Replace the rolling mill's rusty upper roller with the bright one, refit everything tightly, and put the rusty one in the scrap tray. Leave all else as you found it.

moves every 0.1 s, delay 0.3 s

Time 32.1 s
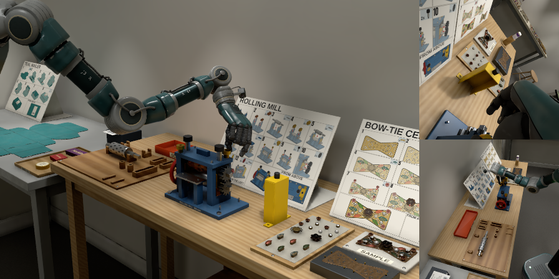C517 R521621616483597482571499430023t522520624i515573625m506543574r490540566l478539560e443589595

R493500490t488504499
R491500492t487508498
R488499496t491511498
R483499507t497510498e495504500
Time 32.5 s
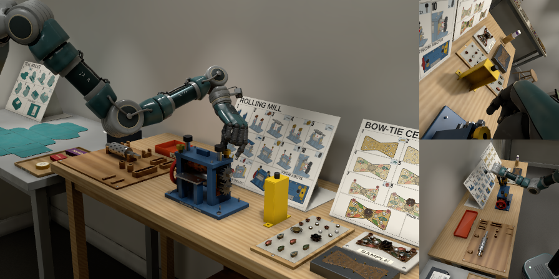C517 R518621616483597482571499430029t521514625i515573625m506543574r490540566l478539560e441591593

R479499518t500505500e495503506
R484499519t504500501
R494499515t506497501
R502499509i500499500
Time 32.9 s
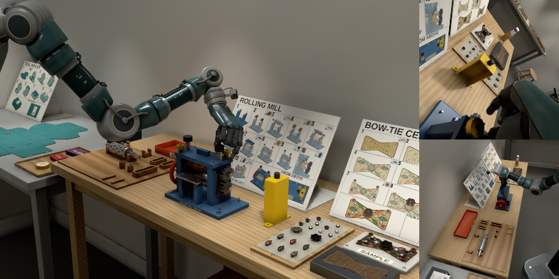C517 R514621614483597481571499429021t509522623i515573625m506543574r490540566l478539560e439593591

R505499506t503497500i502495500
R505499507i502492500
R503500509i502490500
R499500510i503488499
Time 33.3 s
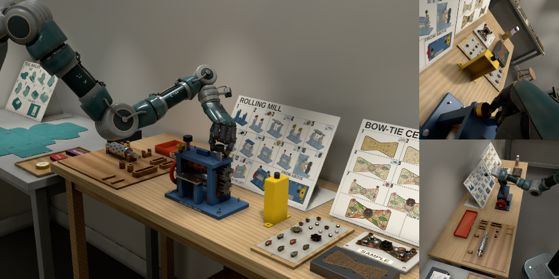C517 R510621620483597481571499429025t514522624i513579625m506543574r490540566l478539560e438593595

R496500511i503485499
R499500513i503482498
R504500515i502479498
R510500505i502478497
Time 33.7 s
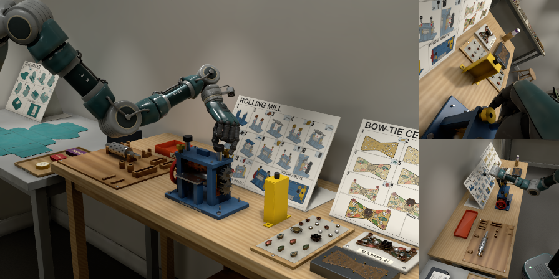C517 R513621622483597481571498429028t515520624i514583626m506543574r490540566l478539560e439592597

R515499491i500489498
R511499481i499505501
R501499479i498509502
R492499483i499509501
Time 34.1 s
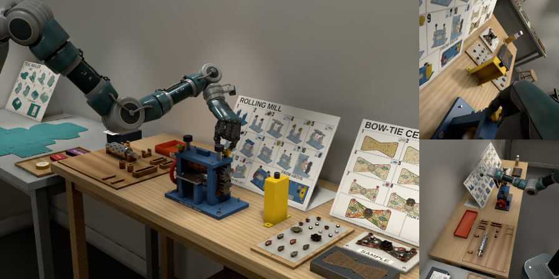C517 R515621628483597481571499430019t515520624i517565624m506543574r490540566l478539560e441589601

R489499488
R492499493
hold
hold
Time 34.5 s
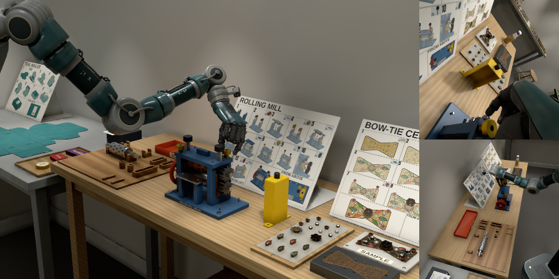C517 R517621620483597481571499430022t515520624i516571625m506543574r490540566l478539560e441590596

hold
hold
hold
R489499499
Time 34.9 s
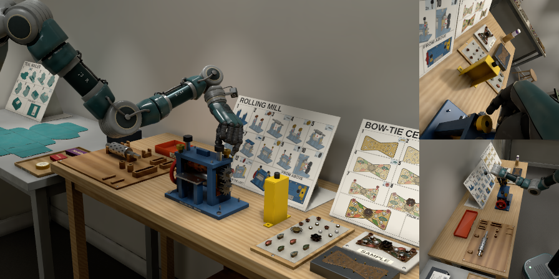C517 R515621618483597481571499430023t515520624i516573625m506543574r490540566l478539560e440591595

R481499500
R484499504
R494499509
R501500509i500497500
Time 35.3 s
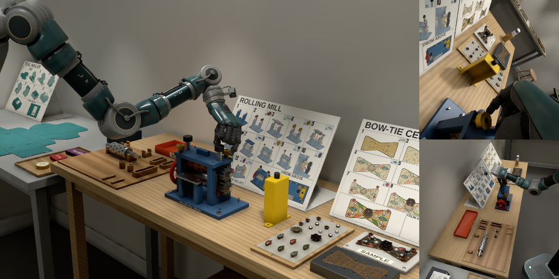C517 R513621618483597481571499430023t515520624i516573625m506543574r490540566l478539560e439592594

R505500507i501494500
R505499508i502491500
R503499509i502489500
R499499510i502487499
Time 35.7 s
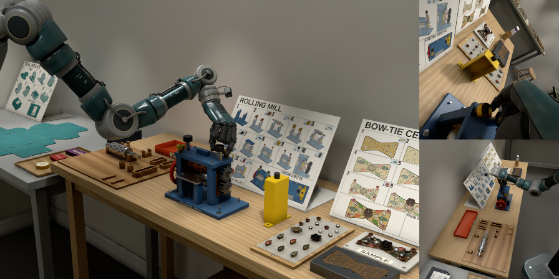C517 R511621620483597481571499429027t515520624i513580625m506543574r490540566l478539560e438593595

R497499511i503484499
R499500514i503481498
R504500515i503478498
R510500506i502477497
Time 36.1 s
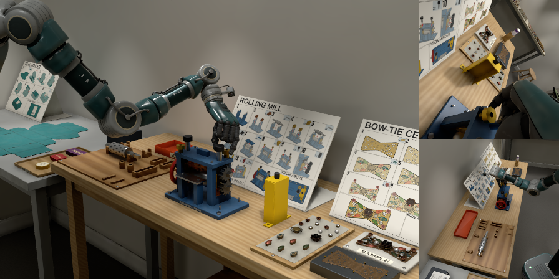C517 R513621623483597481571498429029t515520624i514584626m506543574r490540566l478539560e439592597

R516499492i500486497
R518499483i499505500
R516499482i498511502
R513499483
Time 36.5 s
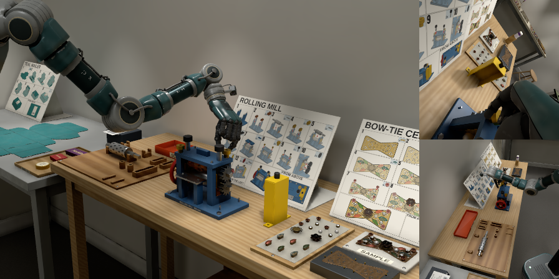C517 R516621627483597481571499430018t515520624i517563624m506543574r490540566l478539560e441590602

R509499484i499505501
R499499485e502501487
R490499487
R488499491
